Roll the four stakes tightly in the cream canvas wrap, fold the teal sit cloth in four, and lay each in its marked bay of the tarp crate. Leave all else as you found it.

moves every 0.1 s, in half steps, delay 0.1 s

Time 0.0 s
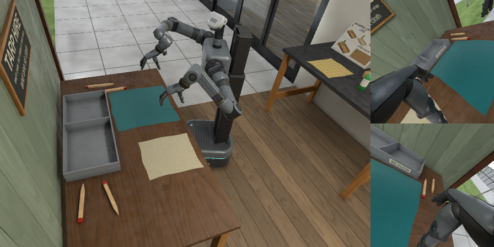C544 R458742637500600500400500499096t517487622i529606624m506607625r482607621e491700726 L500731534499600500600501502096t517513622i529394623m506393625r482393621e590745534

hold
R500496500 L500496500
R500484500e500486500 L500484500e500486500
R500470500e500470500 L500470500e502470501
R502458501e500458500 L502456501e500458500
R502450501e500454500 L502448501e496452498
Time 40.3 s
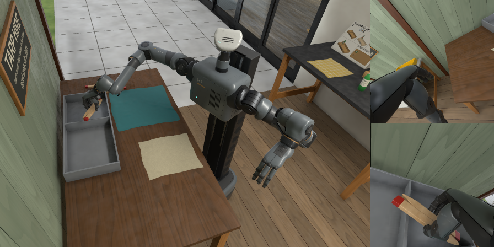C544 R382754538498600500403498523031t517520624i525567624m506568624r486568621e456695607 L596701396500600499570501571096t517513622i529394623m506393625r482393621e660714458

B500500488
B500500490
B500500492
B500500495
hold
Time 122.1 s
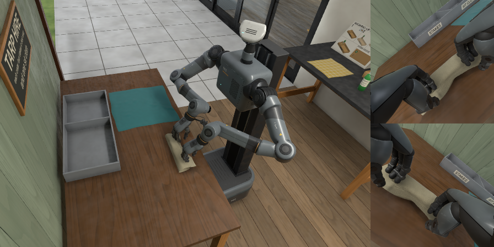C544 R517775504512599499408511462029t517525624i525569626m506571624r485573622e507736600 L529771469509599509596489524028t517475624i526430625m506432624r485428622e633721439

R509460505501500503500m500504500 L509462500t500504499m500493500
R503450506503502504500m500499501 L507452495496498503500t500499500i500499500
R492436514502506508500m500497500 L502446483492494507500
R482428520501508514500e483472493 L497446473490490510500
R479440521503508515500 L494454474490492510500
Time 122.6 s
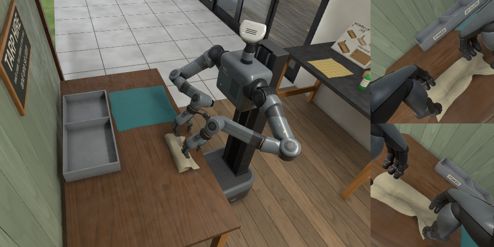C544 R517762507507600499406506465044t517516624i526577625m506577625r485577621e506734598 L530759466505600505596494528044t517484623i526423625m506423624r485423621e636715438

R483460514503506511500 L495470481492494507500
R492480507502504505500 L497486489
R497492501 L498494495
hold
R500500500
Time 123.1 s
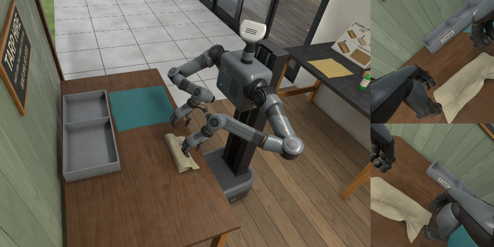C544 R514754509500600500405500469044t517516624i526577625m506577624r485577621e504729597 L529753463501600500595499531044t517483624i526423625m506423624r485423621e637712437

B500500499
B501500491
B503500477
B505500459
R496502503 L496500503 B506500445
R495500504 L495500504 B508500436
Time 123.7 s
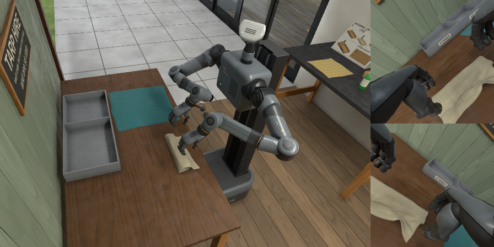C544 R510754514500600501403500475044t517516624i526577625m506577624r485577621e505729603 L522753467501600501597499525044t517483624i526423625m506423624r485423621e628712435

B509499431
B509499431
B508499434
B507500442
B505500452
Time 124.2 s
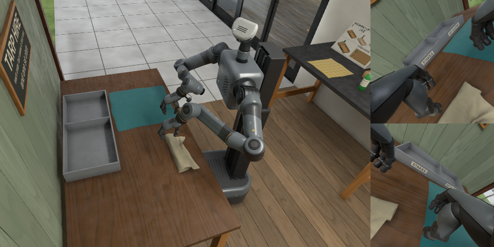C544 R496754540500600500400500500044t517516624i526577625m506577624r485577621e514729626 L496753491501600500600499501044t517483624i526423625m506423624r485423621e591712433

R503500499 B504500467
B502500484
R502500496 L503500495
hold
hold
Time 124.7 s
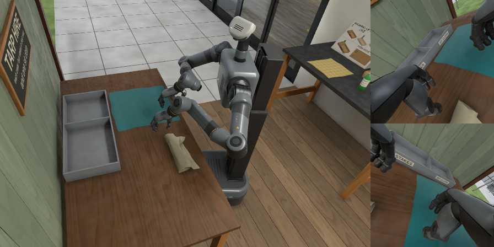C544 R493754551500600500401500511044t517516624i526577625m506577624r485577621e520730636 L487753503501600500599499490044t517483624i526423625m506423624r485423621e576712435

hold
hold
R489500512500498500500 L496500507500498500500
R479500525500496500500 L492502514500496500500
R462502548498492499500 L483502527500492500500
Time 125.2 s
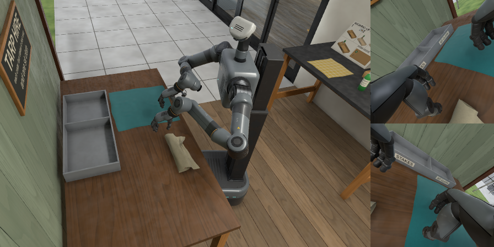C544 R492754551500600500400500510044t517516624i526577625m506577624r485577621e520729636 L488753502501600500600499491044t517483624i526423625m506423624r485423621e576712435

R445504566498488499500 L474504538500488500500
R431506583498486499500 L469504547502486501500
R426504589497486501500e539464590 L469504552502484501500
R424504593497484501500 L468504553500484500500
R424504593497484501500 L468504553500484500500
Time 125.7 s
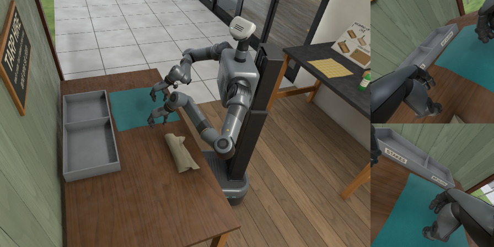C544 R477755570501600499400501499044t517516624i526577625m506577624r485577621e527723656 L481754513501600501600499502044t517483624i526423625m506423624r485423621e562723442

R422504596497484501500 L466504554502484501500
R424504593497484501500 L467504552501484503500
R424504593497484501500 L467504552501484503500
R423502594497484501500e519464529 L467504552502484501500
R424504593499484502500 L467504552502484501500
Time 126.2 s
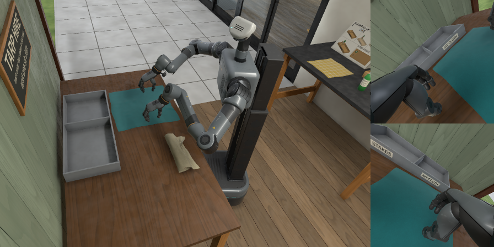C544 R457756595501600498402501483044t517516624i526577625m506577624r485577621e537714671 L472756528500600502598500517044t517483624i526423625m506423624r485423621e545731457

R425504591499484502500 L468504551500484500500e452504554
R431502583499486502500 L469504547500486500500
R441502570499488502500 L475504541501488503500
R458502552500492500500 L482502529502490501500
R473500533500494500500 L489502519502494501500
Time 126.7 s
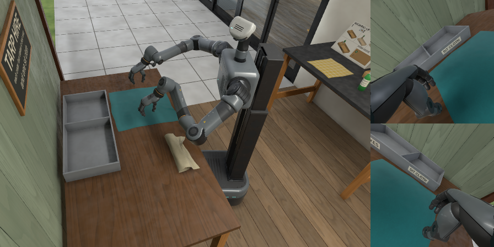C544 R437757618501600497405500469044t517516624i526577625m506577624r485577621e537708673 L463757541499600503595500531044t517483624i526423625m506423624r485423621e533733471

R488500514 L495500509
hold
hold
hold
hold
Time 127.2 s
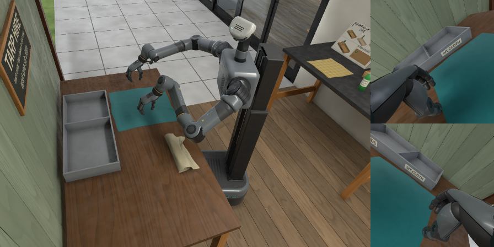C544 R434757622501600497406500467044t517516624i526577625m506577624r485577621e536708672 L462757543499600503594500534044t517483624i526423625m506423624r485423621e531733474

hold
hold
R501514503 L502514501
R503530504 L504530502
R505552507 L507552504
R506568510 L511568504500498500500
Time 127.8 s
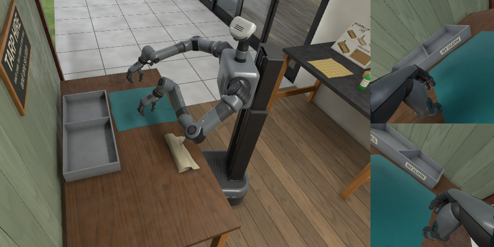C544 R434762623501600497406500467044t517516624i526577625m506577624r485577621e536709672 L462761544499600503594500533044t517483624i526423625m506423624r485423621e532734474

R504570509500498500500 L510568503e516516500
R504560505 L507560504e512512500
R503548504 L504548500
R502538501 L503536499
R500522500 L500524500
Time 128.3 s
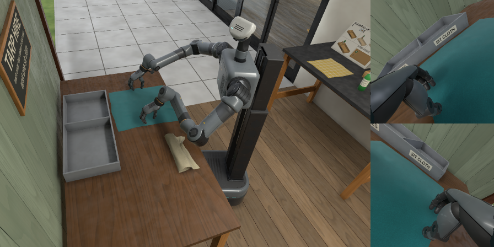C544 R435778625502600497406501466044t517516624i526577625m506577624r485577621e537716671 L464777544499600503594500534044t517483624i526423625m506423624r485423621e536738474

R500514500 L500516500
R500508500
hold
L500500500
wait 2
R500504500m500501501 L500502500
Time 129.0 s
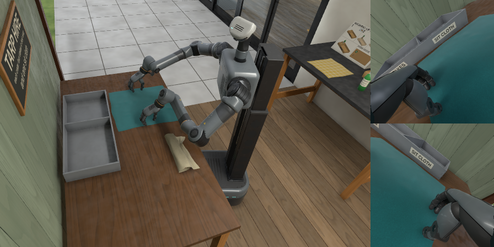C544 R435781625501600497406500466044t517516624i526577625m506577624r485577621e537717670 L464780544499600503594500534044t517483624i526423625m506423624r485423621e537740474

R500506500 L500506500
L500508500
R501508498 L502510501m500500501
R501510498
L500510500
Lm500501501
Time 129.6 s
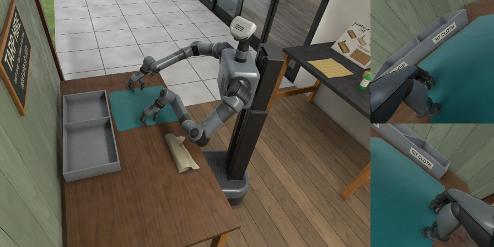C544 R435781625501600497406499466044t517516624i526577625m506577624r485577621e537718670 L464780544498600503594501534044t517483623i526423625m506423624r485423621e537740474

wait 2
Rt500505500i500495500m500496501r500495500 Lt500495500i500505500m500505500r500505500
R500510500 L502510501
R500512500498502499500t500505500i500495500m500495500r500495500 Li500505500r500505500
R502512501t500504500i500495500m500495500r500495500 Lt500495500i500504500m500504500r500505500
R502512501501500498500t500504500i500495500m500495500r500495500 Li500504500m500504500r500505500
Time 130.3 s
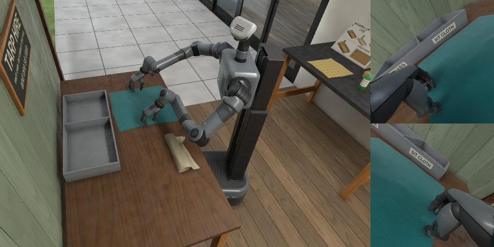C544 R435781625500600496406499466036t516520624i526572625m506573624r485572621e538718670 L464780545498600503594501534036t517481624i526429625m506427624r485429621e537740474

Rt501504500i500495500m500495500r500495500 Lt500495500i500504500m500504501r500505500
Rt501505500i500495500m500495500r500495500 Lt500494500i500504500m500504501r500505500
Ri500495500m500495500r500495500 Li500504500m500504500r500505500
R499510502t500506500i500495500m500495500r500495500 Lt500494500i500505500m500505500r500505500
Rt500506500i500495500m500495500r500495500 Lt500494500i500505500m500504500r500505500
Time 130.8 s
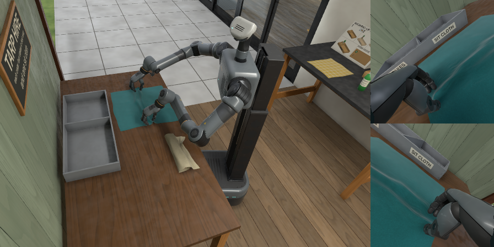C544 R435781625500600497406499466026t517523624i525564625m506567625r486564621e538718670 L464780545498600504594500534026t516476624i525435625m506434624r486437621e537740474

Rt500506500i500495500m500495500r500495500 L498508499t501493499i500505500m500504500r500505500
Rt500507500i499495500m500494500r500495500 Lt501493499i500505500m500504500r500505500
R500512500t500507500i499495500m500494500r500495500 L498510499t500493499i500505500m500504500r500505500
Rt500507500i499494500m500494500r500495500 Lt500495500i500505500m500504501r500505500
Rt500507500i499494500m500494500r500495500 Lt500496500i499505500m500504501r500505500
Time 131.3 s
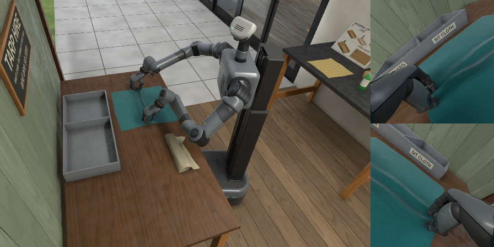C544 R435780624500600497406499466011t517531624i524556625m506560625r487556621e538718670 L464781545498600504594500534012t517469623i524442625m506440624r487444621e537740475

Rt500507499i499494499m500494499r500495500 Lt500495500i499506500m500504500r500506500
R499510502i499493498m500494499r500495500 Lt500494500i499506500m500505500r501506500
Rt500503499m500494500r500495500 Lt500494500i499506499m500505500
Rt500502499i500496499m500495500 Lm500505500
R498512504i500499500m500495500 Lt500498499i500504499m500505500
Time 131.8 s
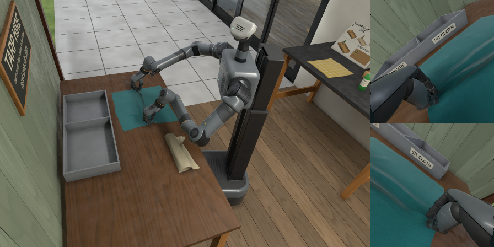C544 R435780624500600497406499466002t517533624i524551625m506552625r487549621e538718670 L464780545498600504594500534002t516466625i524449625m506446625r487452621e537740475

Rt501512497i500495498m500498499 Lm500505500
Rt503528490i499486494m500495496 Lt501488497i500505498m500502499
Rt505540481i498478489m500491494 Lt503472490i499513494m500504497
Rt507542477i498476487m500489493 Lt506459480i498521489m500508494
Lt507457477i498525487m500511494
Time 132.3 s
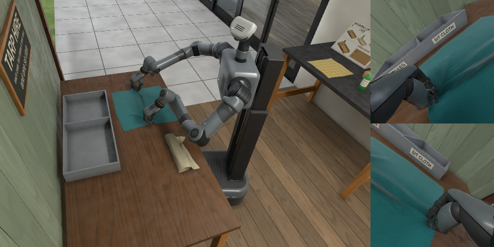C544 R435780624500600497406499466000t516535624i524551625m506552625r487548621e538718670 L464780545498600504594500534000t516464624i524449625m506449624r487453621e537740475

Rt507542477 Lm500510494
Rm500487493 Lm500509495
hold
Ri498475487 Li498526486
R496506503 L497504496
R496500503 L496498495
R495484502 L493482496498502499500
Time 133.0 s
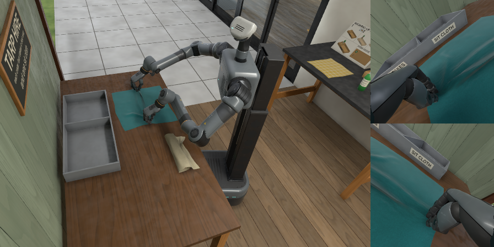C544 R435780624501600497406499466000t516536624i524550625m506552625r487548621e538718670 L464780545498600504594500534000t516462624i524448625m506450623r487453621e537740474

R491464500 L490462497
R487442495500500500500 L485442494
R478426490 L480428491498500499500
R470416488501500498500 L469416490e469466503
R462408486 L461408488e464458503
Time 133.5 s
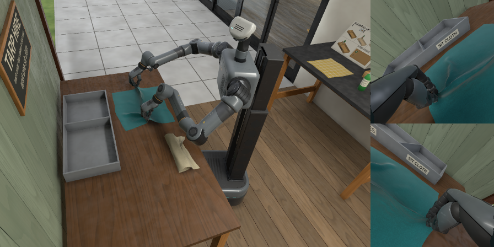C544 R432769623501600497406500466000t516536624i524549624m506553625r487547621e535714670 L461769543499600503594500533000t516462624i524448625m506450624r487453621e534736474

R456402485 L456404485e465456506
R455400482 L456402485e465456510
R453406481500498500500 L453406486e465454513
R449412481 L448412483e467454514
R447424480 L446424482m500510494e470454513
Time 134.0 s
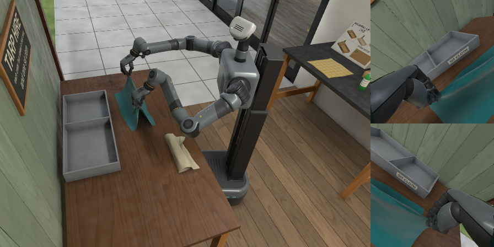C544 R420743619502600497406501466000t516536624i524549624m506553625r487547621e524704663 L449743539500600503594499533000t516462624i524448625m506450624r487453621e524725476

R448440478 L446442482
R455458482 L452458483
R467472486 L466470488
R482484492 L482484492
R492494498
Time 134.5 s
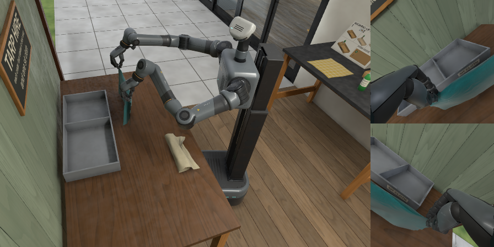C544 R408729615502600497406501466000t516536624i524549624m506553625r487547621e513697649 L436729535500600503594499533000t516462624i524448625m506450623r487453621e518715480

L500498500
hold
R502500501 L500500500
hold
hold
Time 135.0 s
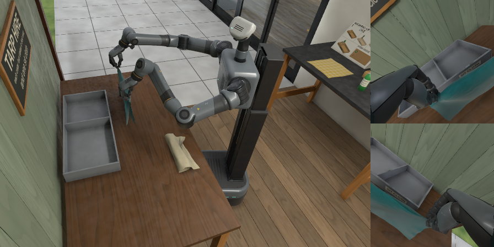C544 R407728614502600497406501466000t516536624i524549624m506553625r487547621e513696647 L435728535500600503594499533000t516462624i524448625m506450623r487453621e518714480

hold
hold
hold
hold
hold
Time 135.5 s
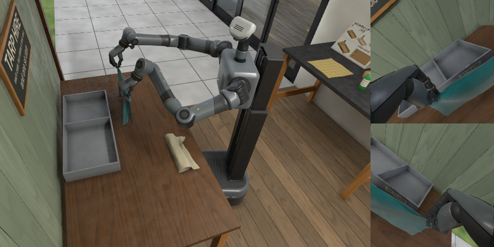C544 R407728614502600497406501466000t516536624i524549624m506553625r487547621e513696647 L435728535500600503594500533000t516462624i524448625m506450623r487453621e518714480

hold
R504504500 L504506500
R510512503 L510514503502498501500
R519524506 L519524506
R531534510 L534534509
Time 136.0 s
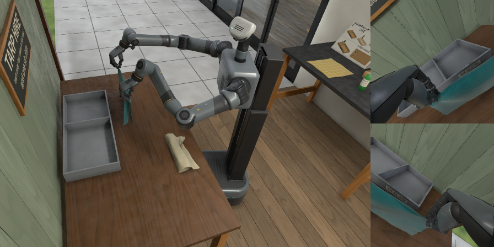C544 R407729615502600497406501466000t516536624i524549624m506553625r487547621e514697649 L436729535499600503594500534000t516462624i524448625m506450623r487453621e518715480

R546538516 L549540515
R559540521e548516563 L559542521
R571542525 L571542525
R576544528498500499500 L576542528
R576544528 L576544528e525534491
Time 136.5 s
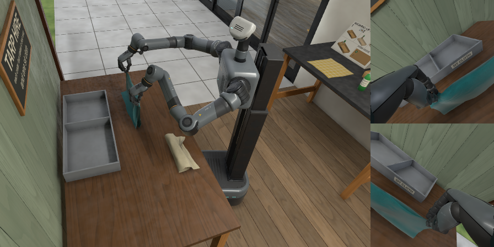C544 R421740619501600497406500466000t516536624i524549625m506553625r487547621e525703663 L450740539499600503594500534000t516462624i524448625m506450623r487453621e524724477

R576546528 L576548528e525532491
R573552529 L575550525e526532494
R571556528 L572554526
R568558526500500500500 L568558526
R566562525 L566562525
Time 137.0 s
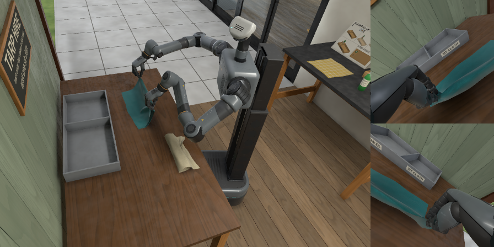C544 R441753626501600497406500466000t516536624i524549625m506553625r487547621e543704678 L470753547499600503594500534000t516462624i524448625m506450623r487453621e531734475

R564562524 L564562524
R564562524 L564562524
R563560523 L565560522e527526501
R558554523 L559554521e522520501
R551546519 L549546518e519518503
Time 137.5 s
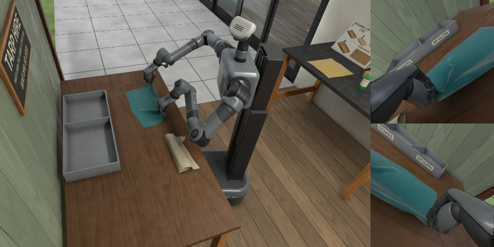C544 R459770633501600497406500465000t516536624i524549625m506553625r487547621e558702685 L488770554499600503594500534000t516462624i524448625m506450623r487453621e539742476

R541538516 L541538516
R528524511 L528524511
R517514507500502500500 L516514504
R508506502 L508508502
hold
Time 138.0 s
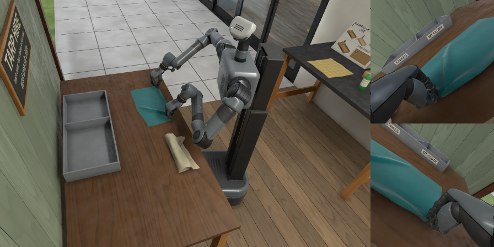C544 R469779636501600497406500466000t516536624i524549625m506553625r487547621e565700687 L498779557499600503594500534000t516462624i524448625m506450623r487453621e543746477

hold
hold
Rt506537481i498481490m500489494r500503500 L500498500t506464481i498522489m500506496r500497500
R502496501t503516493i500501499m500504498r499512501 L501496498t503487494i500503498m500492500r499488501
R502488501t501489500i502522501m500520501r498527501 L503488499t501515500i502480501m500481501r497470502
R504480502t501478500i503527500m500523500r497528500 L503480499t501525501i502475500m500478501r497472500
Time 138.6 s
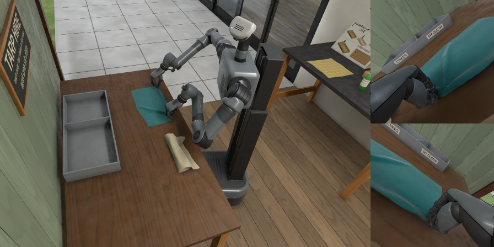C544 R469778636501600497406500466000t516536623i524551625m506554625r487552621e565700687 L498779557499600503594500534000t516461623i524447625m506448623r487449621e543746477

R506466501t500473501i502521499m500519500r498519499 L506464501t501527501i502476499m500483501
R511454501500502500500t500485500i501513499m500510499 L507454504500502500500t500514500m500487501
R514452496500510500500i500505500 L498452508502510501500i500496499m500493500r500498499
R517456486497520501500 L484454512502522501500e476478494
R516468475497532501500 L464466516501534498500e470466484
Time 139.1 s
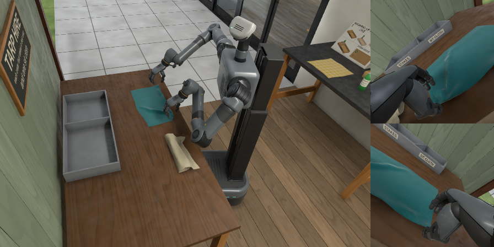C544 R472769636501600497405500469048t517514623i526579624m506579624r485579621e568691687 L499769558499600504595500531048t517486624i527421624m506422625r485421621e541745478

R516478463498542499500t500501500 L445476520503546499500
R517484457498546499500e493534501 L436484524503552499500
R518488455497550501500e486552497 L431488526503554499500
R517488452497552501500e474564493 L430488528505556498500
R518488451497552501500e463578484 L430486528505558498500
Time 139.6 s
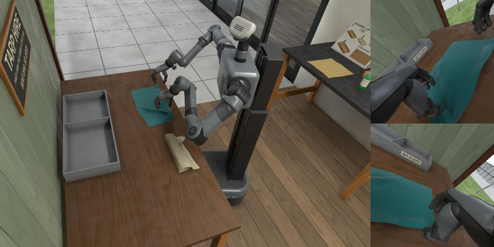C544 R476763627499600495400499507048t517515623i526579625m506579624r485579621e568696687 L485763564502600505599499490049t517486624i526421624m506421625r485421621e534736474

R518488451499552502500e454584475 L429486525504558500500
R517488452500550500500 L429486525504556500500
R518488451498550499500 L428488527505556498500
R518488451498552499500 L428488527505556498500
R518488451498552499500 L427486528504556500500
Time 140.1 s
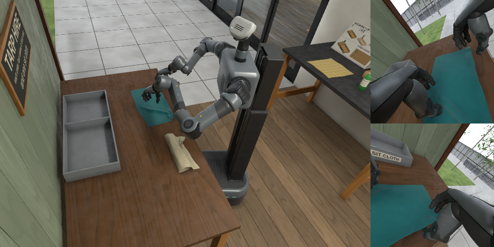C544 R481759614494600494415498553048t517515623i526579625m506579624r485579621e555717680 L466759571506600506580498441049t517486624i526421624m506421625r485421621e525725475

R519490449498548499500e421520445 L431488526504554500500
R514490453500542500500e403436469 L439488523504548500500
R509490464500536500500e402386478 L450490520504542500500
R506492473500534500500e420390474 L460492519502536501500
R496498470498532499500e433418461 L474496522502532501500
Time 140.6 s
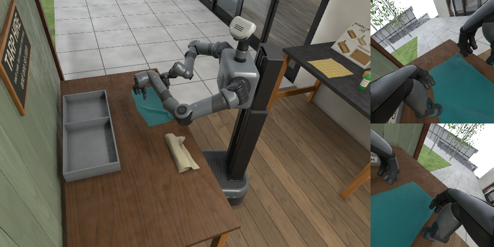C544 R484756602489599495445498584048t517515623i526579625m506579624r485579621e533713668 L449756578510599505544500410049t517486624i526421624m506421625r485421621e515715489

R485502469498528499500e445444456 L491500525502530501500
R480504475499518497500e461464463 L505506519502520501500
R479506484e477472476 L514508512
R488504493500502500500e490484490 L513504505500502500500
L506500501
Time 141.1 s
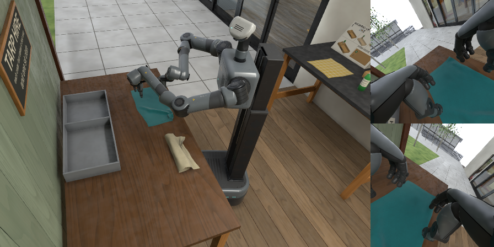C544 R481757596489599497463499593048t517515623i526579625m506579624r485579621e520698658 L447757583511599504524501403049t517486624i526421624m506421625r485421621e513712499

L500500500
hold
hold
hold
hold
R501512498500498500500 L501512498500498500500
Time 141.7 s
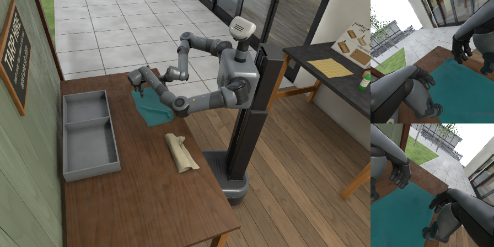C544 R480757595489599497464499593048t517515623i526579625m506579624r485579621e519698658 L448757584511599504524501403049t517486624i526421624m506421625r485421621e513712499

R499530497 L501528494
R500552496500496500500 L503550490500496500500
R501566494500494500500 L502566488500494500500
R500568496500494500500 L504570489500494500500
R500560496e499522493 L502560492
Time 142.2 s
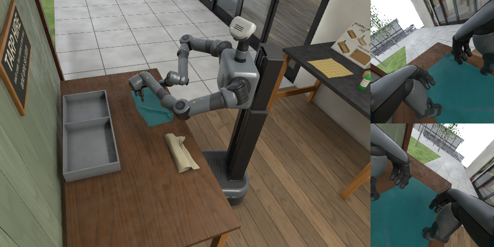C544 R480767594489599497461499592048t517515623i526579625m506579624r485579621e519703657 L448767582511599504527501404049t517486624i526421624m506421625r485421621e515717498

R501548498499498502500e499516493 L500548496
R503534499e500512496 L501536498500498500500
R502522501 L501524498
R500514500 L502514501
hold
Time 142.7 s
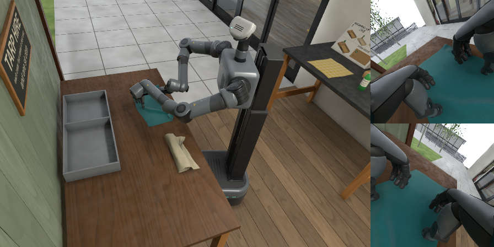C544 R480779594489599496459499591048t517515623i526579625m506579624r485579621e519707655 L449779581511599505529501404049t517486624i526421624m506421625r485421621e517722499

L500502500
hold
hold
R500500500
R500504500 L500502500
R500506500 L502506501
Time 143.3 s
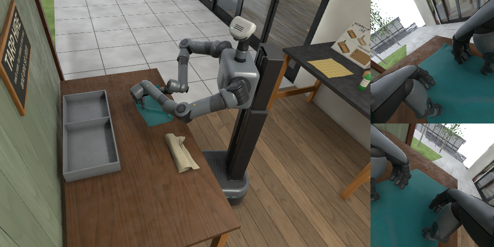C544 R480780594489599496459499591048t517515623i526579625m506579624r485579621e519708655 L449780581511599505529501404049t517486624i526421624m506421625r485421621e517722499

R500506500 L502508501
R500508500 L502506501
L501508498
R500508500m500500501
L500508500
Lt500499500
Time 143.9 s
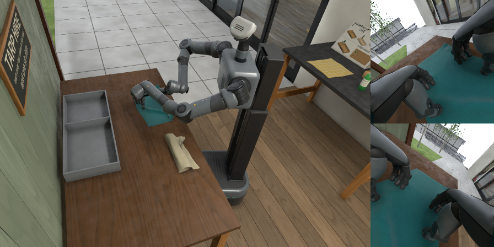C544 R480781594488599496459499591048t517515623i526579625m506579624r485579621e519708654 L449780581510599505529502404048t517486624i526421624m506421624r485421621e517723499

Rt499500501 Lm500499501
hold
Rt500503500i500497500m500498501r500497500 Lt500496500i500503500m500502501r500503500
Rt500505500i500495500m500495501r500495500 Lt500495500i500505500m500504500r500505500
R500508500m500495500r500495500 L501508498500502500500t500495500m500504500
Rt500505500i500495500m500495500r500495500 Lt500495500i500505500m500505500r500505500
Rt500505500i500495500m500495500r500495500 L499510497i500504500m500504500r500505500
Ri500495500m500495500r500495500 Lt500495500i500504500m500504500r500505500
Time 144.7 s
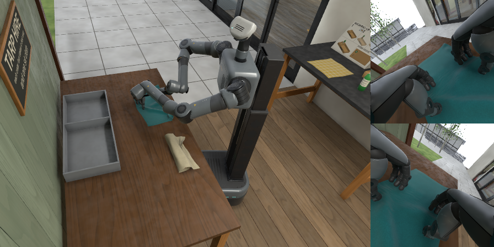C544 R480781594488599496459499591040t517518624i526574625m506576624r485574621e519708654 L449780581510599505528502404040t517483624i526426624m506425624r485426621e517723499

Rt500505500i500495500m500495500r500495500 Lt500495500i500504501m500504501r500505500
Rt500506499i500495500m500496500r500495500 Lt500495500i500504501m500504501r500505500
R499510502501502498500i500495500m500496501r500495500 Lt500494500i500505500m500504500r500505500
Rt500506500i500495500m500496501r500495500 L498508499t500494500i499508499m500505500r500505500
R500508500i500495500m500496500r500495500 Lt500494499i499507499m500505500r500505500
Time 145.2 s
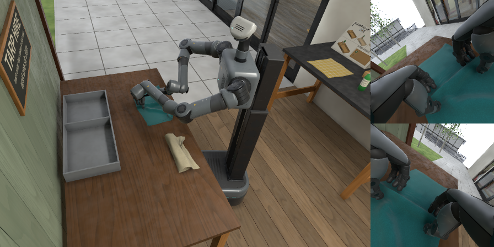C544 R480781594488599496459499591027t517524623i525566625m506569624r486566621e519708654 L449780581510599505528502404030t517478624i525433625m506431624r486434621e517723499

Rt500504500i500495500m500496500r500495500 L500510500t500494500i499506500m500504501r500505500
Rt500505500i499495500m500496500r500494500 Lt500494500i500505500m500504500r500505500
Rt500506500i499494500m500496501r501494500 Lt500495500i500505500m500504500r500505500
Rt500506500i499494500m500496501r501494500 Lt500494500i499506500m500505500r500505500
Rt500507499i499493499m500496500r501494500 Lt500493500i499505500r500505500
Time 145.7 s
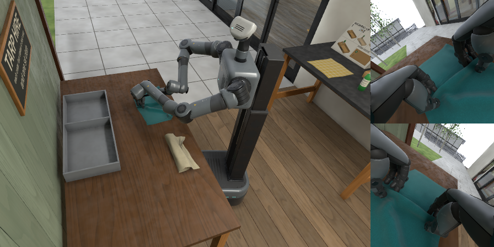C544 R480781594489599496460499591016t517528624i525559625m506563624r486558621e519708654 L449780581510599505528502404015t517472624i524442625m506438624r486442621e517723499

Rt500503499i499492499m500495500r501494500 Lt500493500i499506500m500504501r500505500
Ri499492499m500495500r501494499 Li499507499m500504500r500505500
Ri499493499 Lt500498499i499507498m500505500r500505500
Rm500496500 L499510497m500506500r500505500
Rm500496501
